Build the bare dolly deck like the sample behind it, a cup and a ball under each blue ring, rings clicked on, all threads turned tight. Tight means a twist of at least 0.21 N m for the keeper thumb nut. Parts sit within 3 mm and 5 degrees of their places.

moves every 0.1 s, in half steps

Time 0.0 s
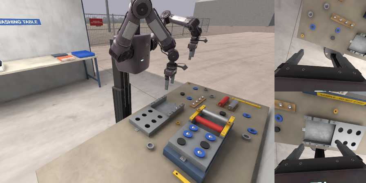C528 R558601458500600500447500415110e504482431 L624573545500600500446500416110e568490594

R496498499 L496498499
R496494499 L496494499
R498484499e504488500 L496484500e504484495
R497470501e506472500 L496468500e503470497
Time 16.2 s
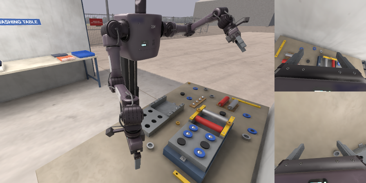C528 R496627342500600500472500596110e469583428 L665536452537565433438464430110e613518563

L552480516466464499500
L553486528467462502500e480588492
L553496540468458504500e474594485
L552506549469456507500e468596478
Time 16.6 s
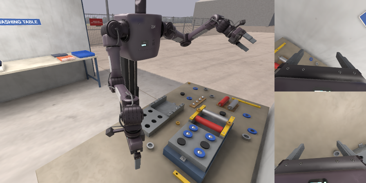C528 R496627342500600500472500596110e469583428 L678534458556548433460445427110e609539561

L548518558472454510500e462592472
L544532567473452513500e457588468
L537544575475452518500e452584464
L527558578478452522500e450578458
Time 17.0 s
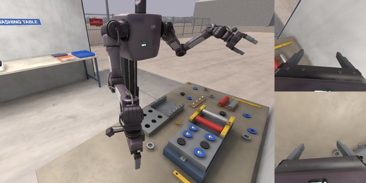C528 R496627342500600500472500596110e469583428 L688541473573543447493427432110e599559554

L517572580480450524500e445572454
L512586584483448527500e442568451
L506598588483448532500e441560444
L494616590485446537500e440554439
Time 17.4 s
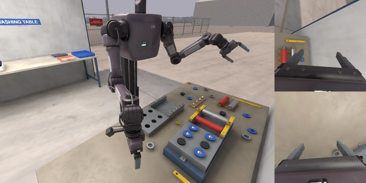C528 R495627342500600500472500596110e469582428 L692560491579553470533421448110e586574543

L484636588489442545500e444546437
L478648577493444551500e454534437
L480636556498456549500e476518447
L487608533501470541500e500506463
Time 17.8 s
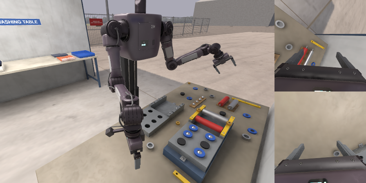C528 R495627342500600500472500596110e469582428 L688591508562578494574438474110e576582529

L493582519503480536500e514500475
L493568512504486532500e518496481
L487562506505492530500e517494483
L480558501503494529500e517494483
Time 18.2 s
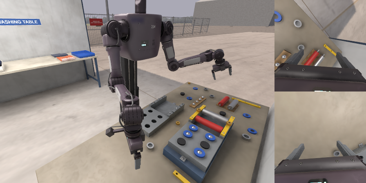C528 R496627342500600500472500596110e469582428 L687608510541591502590460482110e578581523

L477552497501494529500
L474546494500494526500
L472540495499496523500
L473534493497496523500
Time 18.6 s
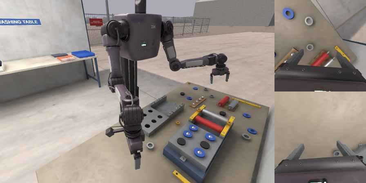C528 R495627342500600500472500596110e469583428 L681619509521598504597480486110e581580520

L473530491496496520500
L474524490497498518500
L477520488498500516500
L478516489497500514500
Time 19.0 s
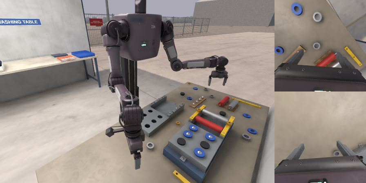C528 R495627342500600500472500596110e469583428 L676625507506600502599494488110e583579517

L481512493496498509500
L484508496497498507500
L491504496
L494502498499500502500
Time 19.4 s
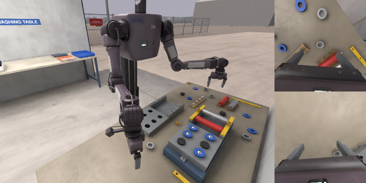C528 R495627342500600500472500596110e469583428 L674627505501600500599499489110e583579516

hold
hold
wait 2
L497496501
L497494503
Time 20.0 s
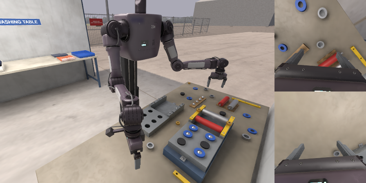C528 R495627342500600500472500596110e469583428 L674627505500600500599500489110e583579516

hold
hold
L498512499502500501460
L498528499502500501460
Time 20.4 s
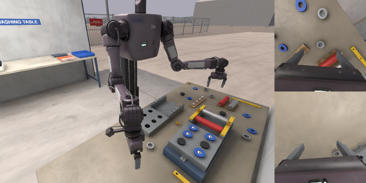C528 R495627342500600500472500596110e469583428 L673628505500600500599500489110e584579516

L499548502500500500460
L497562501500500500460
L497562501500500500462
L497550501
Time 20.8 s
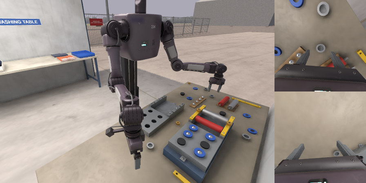C528 R495627342500600500472500596110e469583428 L673641505499600500599501489063e584579517

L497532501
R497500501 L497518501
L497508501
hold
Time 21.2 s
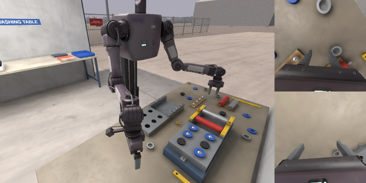C528 R496627342500600500472500596110e469583428 L673646505499600500599501489054e584579517

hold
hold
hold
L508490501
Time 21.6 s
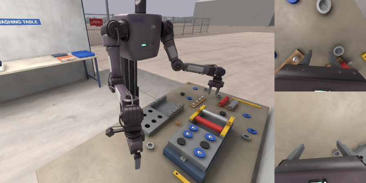C528 R495627342500600500472500596110e469583428 L673646505499600500599501489054e584579517

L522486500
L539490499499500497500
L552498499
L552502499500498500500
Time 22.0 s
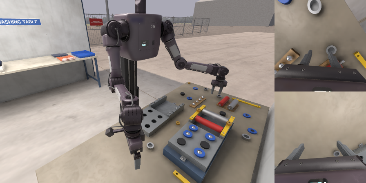C528 R495627342500600500472500596110e469583428 L682645505500600500599500489054e593574516

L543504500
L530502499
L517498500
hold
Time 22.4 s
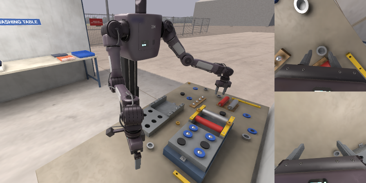C528 R496627342500600500472500596110e469583428 L690646505499600500599501490054e602567515

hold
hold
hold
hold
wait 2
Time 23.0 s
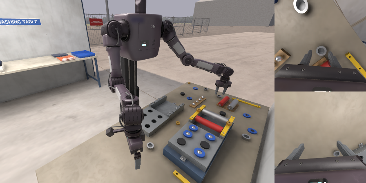C528 R496627342500600500472500596110e469583428 L690646505500600500599500490054e602567515

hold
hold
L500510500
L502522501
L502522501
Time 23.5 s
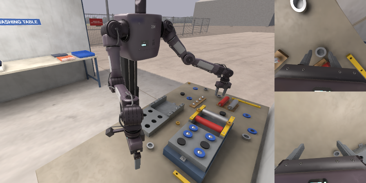C528 R495627342500600500472500596110e469583428 L690649505500600500599500490054e604565515

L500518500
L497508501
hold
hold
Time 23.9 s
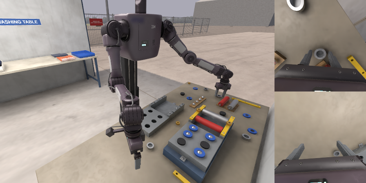C528 R496627342500600500472500596110e469583428 L691652505500600500599500490054e606563515

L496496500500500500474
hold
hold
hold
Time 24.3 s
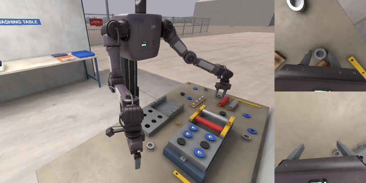C528 R496627342500600500472500596110e469583428 L691652505500600500599500490052e607563515

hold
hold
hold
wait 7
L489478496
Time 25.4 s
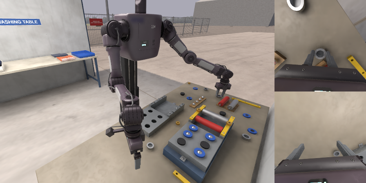C528 R496627342500600500472500596110e469583428 L691652505500600500599500490038e607563515

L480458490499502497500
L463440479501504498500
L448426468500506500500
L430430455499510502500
